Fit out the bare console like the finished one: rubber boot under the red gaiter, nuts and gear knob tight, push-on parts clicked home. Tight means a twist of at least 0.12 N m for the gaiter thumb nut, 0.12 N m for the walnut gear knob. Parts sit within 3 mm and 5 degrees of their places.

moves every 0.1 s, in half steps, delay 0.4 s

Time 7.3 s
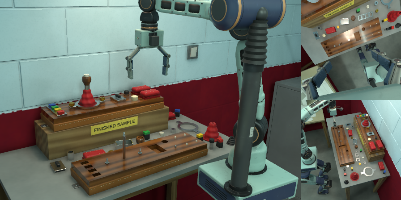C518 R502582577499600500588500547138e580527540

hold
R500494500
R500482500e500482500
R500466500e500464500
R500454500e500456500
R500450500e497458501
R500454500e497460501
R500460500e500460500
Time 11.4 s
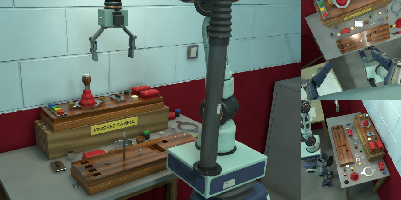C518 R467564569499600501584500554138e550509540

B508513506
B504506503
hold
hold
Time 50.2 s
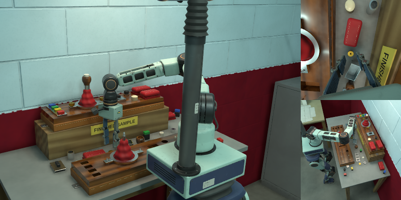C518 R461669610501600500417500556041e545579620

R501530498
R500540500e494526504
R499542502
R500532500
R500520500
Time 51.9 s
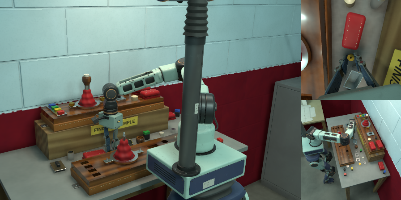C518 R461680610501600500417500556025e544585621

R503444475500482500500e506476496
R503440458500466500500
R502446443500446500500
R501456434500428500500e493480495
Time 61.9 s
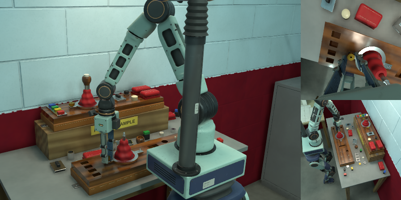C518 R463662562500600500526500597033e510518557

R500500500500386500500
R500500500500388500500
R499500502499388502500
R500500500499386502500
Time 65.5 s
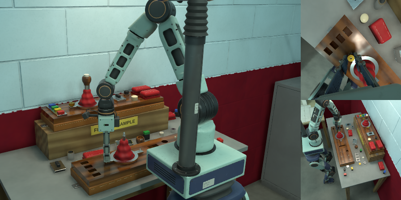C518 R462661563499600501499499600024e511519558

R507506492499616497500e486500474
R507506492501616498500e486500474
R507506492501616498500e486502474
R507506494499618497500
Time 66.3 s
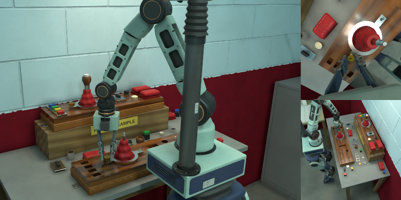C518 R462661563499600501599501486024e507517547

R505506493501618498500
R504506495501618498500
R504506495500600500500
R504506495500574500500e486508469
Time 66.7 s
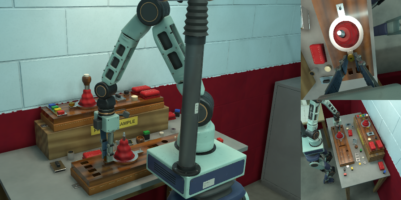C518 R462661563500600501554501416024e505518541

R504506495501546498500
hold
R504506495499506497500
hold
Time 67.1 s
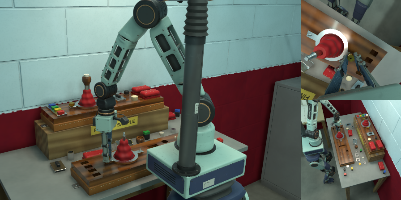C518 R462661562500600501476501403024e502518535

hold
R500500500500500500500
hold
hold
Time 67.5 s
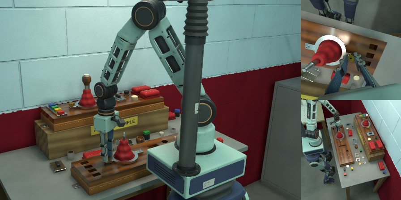C518 R462661562500600501457501410024e501519531

hold
R500500500500500500510
R500500500500500500509
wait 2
R500502500500490500500
R503504497498462499500e496502499
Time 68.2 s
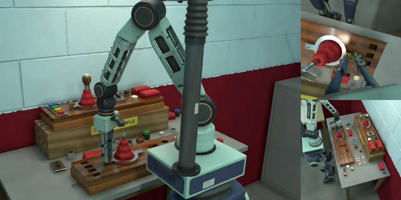C518 R462661562500600501457501410025e501519531

R503504497498430499500
R503502499498406499500
R502500501498392499500
R500500500500386500500
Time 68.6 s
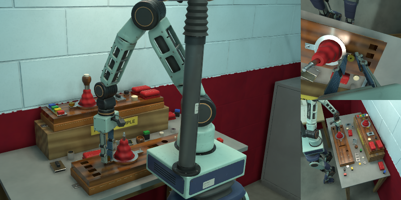C518 R462661562500600501460501408033e501519532

R498500499499386502500
R498500499497386501500
R500500500498386499500
R500500500498388499500
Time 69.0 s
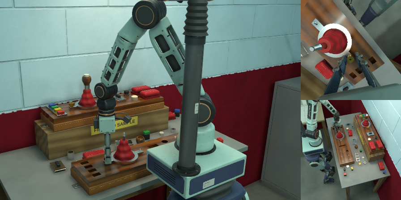C518 R463662562501600500524500403033e502518535

R500500500498386499500
R500500500498386499500
R500500500497388501500
R500500500497386501500
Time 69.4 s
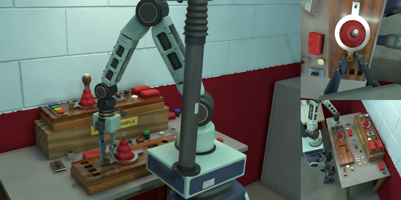C518 R463662562500600500589500455033e504518541

R500500500499386502500
R500500500500388500500
R500500500498388499500
R500500500498386499500
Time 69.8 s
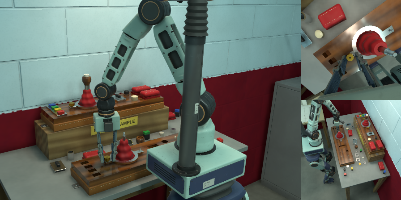C518 R463662562501600500592499538033e506518547

R500500500499386502500
R498498499499386502500
R498498499498388499500
R500500500498386499500
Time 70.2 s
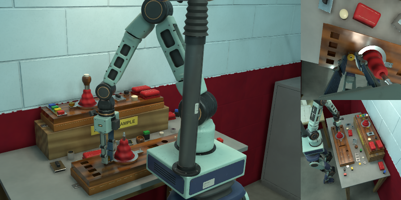C518 R463662562501600500531499595033e508518553

R500502500499388502500
R500500500499388502500
R500500500500388500500
R499500502500388500500
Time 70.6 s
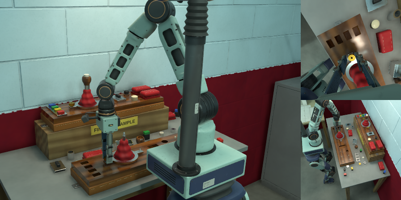C518 R463662562501600500447500585033e511519560

R500500500498388499500
R500498500500386500500
R500500500499386502500
R500500500499386502500
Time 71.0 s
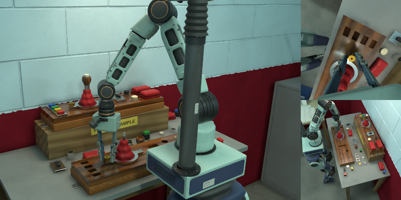C518 R463662562500600501401500516033e513521567

R500500500500398500500
R498500499500424500500
R500500500500454500487
R501500503500480500500
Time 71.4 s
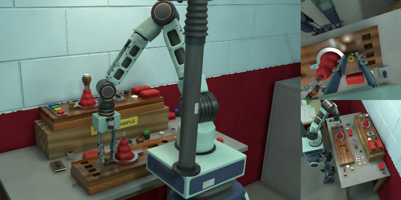C518 R463662562500600501424501435033e517524576

R500500500
hold
hold
hold
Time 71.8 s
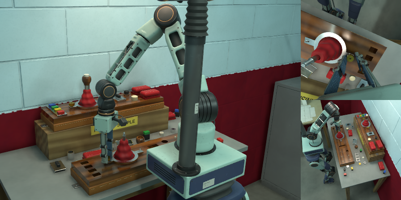C518 R463662562500600501473501404033e519528582

R499500497498512499494
R499500497498538499500
R500500496500568500500
R500500496500590500500
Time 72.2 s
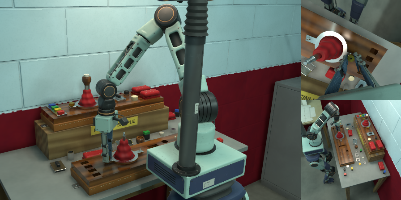C518 R463662562500600501475501403025e519528583

R500502496500606500500
R501502496500610500500
R501502498501612498500
R501502498501610498500
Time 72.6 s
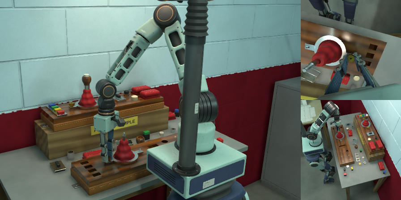C518 R463662562501600500450501413024e518527580

R503502497501610498500
R503502497501610498500
R505504498501612498500
R505504498501612498500
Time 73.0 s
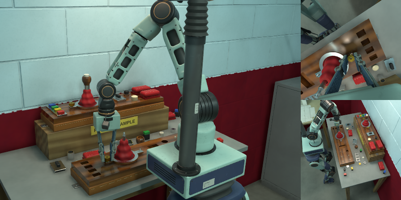C518 R463662562500600500403500476024e515522571

R505504498501610498500
R508504496499610497500
R508504496499610497500
R508504496500612496500
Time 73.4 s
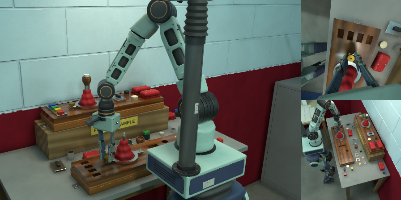C518 R462662562499600500416499555024e512520563

R508504495500612496500
R508504495499610497500
R508504495501610498500
R509504493499610497500
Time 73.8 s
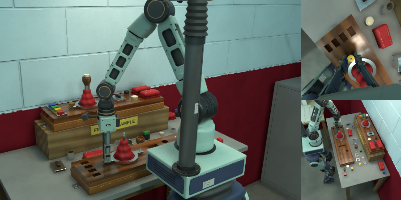C518 R462662563499600501483499599024e510518556

R509506493499612497500
R507506492499610497500e488502481
R507506492499610497500e488502481
R507506492499612497500e487502476
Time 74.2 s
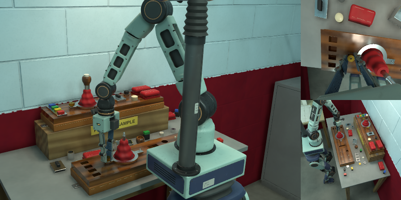C518 R462662563499600501561500579024e508518550

R507506492499612497500
R505506491499610497500
R505506491499600497500
R505506493499574497500
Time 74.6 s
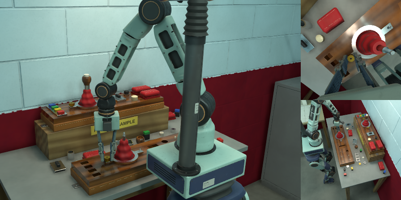C518 R462662563499600501600501509024e506517545

R505506493499546497500
R505506493499522497500
hold
hold
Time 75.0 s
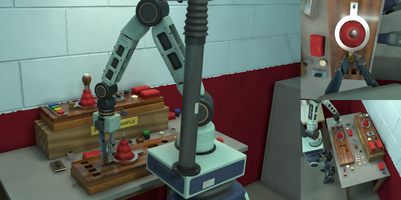C518 R462662563499600501576501435024e504518539

R505506493499518497490
R505506493499534497500
R505506493498540499500
R505506493498540499500
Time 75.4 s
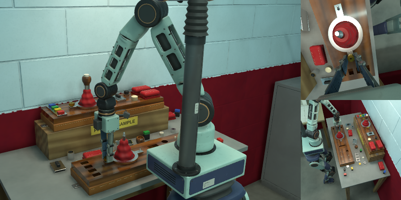C518 R462662563500600501560501420024e503518538

R504506495499540497500
R504506495499540497500
R504506495499540497500
R504506495499540497500
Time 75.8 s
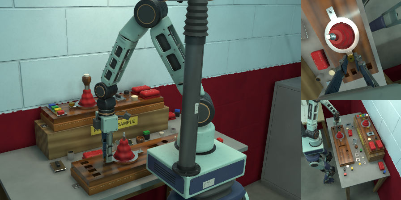C518 R462662563500600501543501410024e503518536

R504506495501540498500
R504506495501540498500
R504506495499540497500
R504506495498540499500
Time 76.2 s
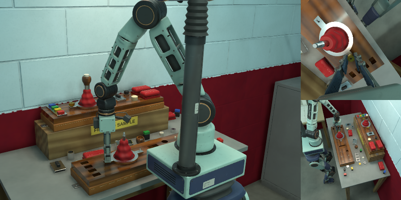C518 R463662563500600501515501401024e502519534

R504506495500540500500
R504506495501540498500
R503506497499540497500
R503506497499538497500e485510471
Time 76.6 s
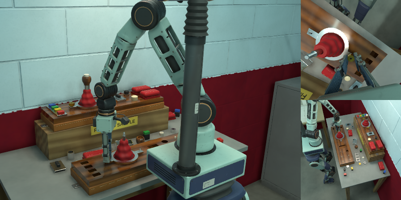C518 R462662562500600501485501401024e501519532

R503506497501524498500
hold
hold
R500500500500500500500
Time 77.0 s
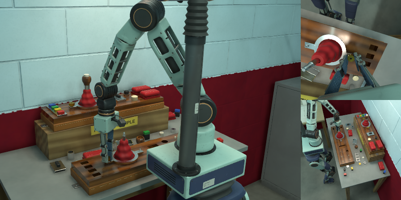C518 R462662562500600501457500410024e500520529

hold
hold
hold
R500500500500500500510
hold
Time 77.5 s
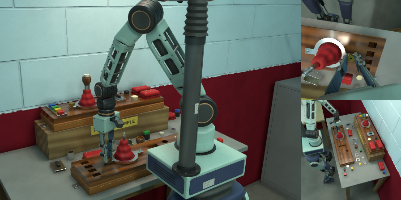C518 R462662562500600501448501414024e499520526

hold
hold
hold
R502484501500502500500
R504464500e524488477
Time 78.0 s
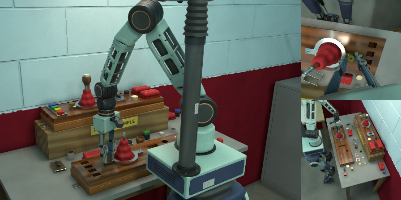C518 R462662562500600501448500414035e499520526

R507432505501498498500e544480463
R510406512501492498500e561474461
R526400533500478500500e574470485
R540410553500464500500
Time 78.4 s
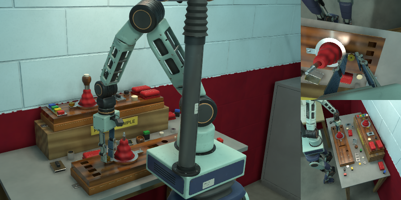C518 R463659562500600501447500415034e500520526

R558436575499444497500
R569466590499424497500
R570494592501414498500
R570512588501410498503
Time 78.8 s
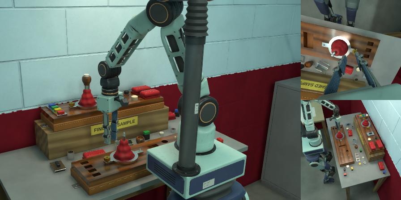C518 R467640567499600500458500409034e513514520

R564522581501410498500
R559528577501410498500
R556528574500410500500
R557530572500408500500
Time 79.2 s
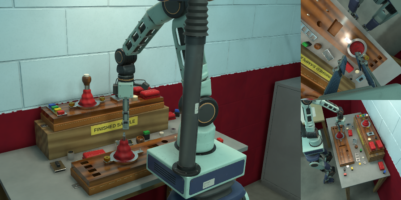C518 R482634585500600500513500401034e526509531

R557530572500406500500
R557530572500404500503
R557528572500404500500
R557528570500406500500
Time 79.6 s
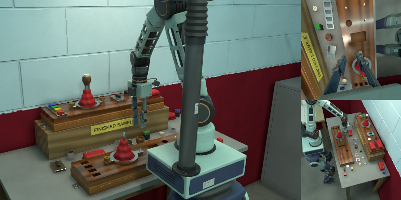C518 R495640602500600500572500431037e520511539

R557528570500406500500e501522566
R557530572502406501500e507524569
R558530575501406503500
R561530578499406502500
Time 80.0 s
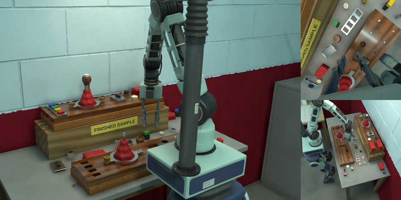C518 R507646617500600500600500496040e516515553

R565534584502406501500
R568536587502406501500
R572538588502410501500
R570540588502418501500
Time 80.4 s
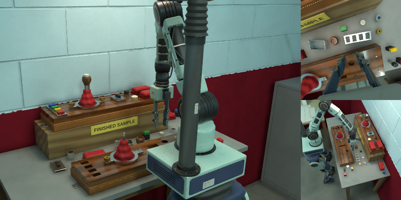C518 R520653633500600500579500562040e518520569

R563540579502434501500
R550536566502454501500
R533530542502472501500
R516522519502486501500e506520517
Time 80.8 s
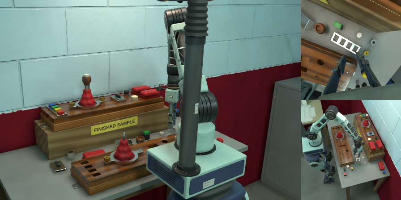C518 R535661652500600499522500598040e527529588

R506514507
R499504502
hold
hold
